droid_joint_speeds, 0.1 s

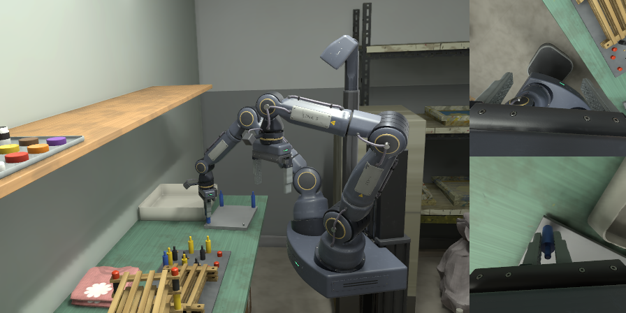R joints 17 35 -23 89 -5 46 -43, 438 -470 68, 0 0 -100, 20 -98 0, 18. L joints -54 -12 -26 95 -23 104 54, 297 242 410, 0 0 -100, 50 -87 0, 110. Torso joints 565. Base. Camera 556 1429 793, -13 -96 -24, -99 14 -4

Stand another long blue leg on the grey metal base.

[0.05, 0.08, 0.02, 0.01, 0.02, -0.09, -0.02, 1.00, 0.00, 0.00, 0.00, 0.00, 0.00, 0.00, 0.00, 0.00, -0.001, 0.000, 0.000, 0.00]
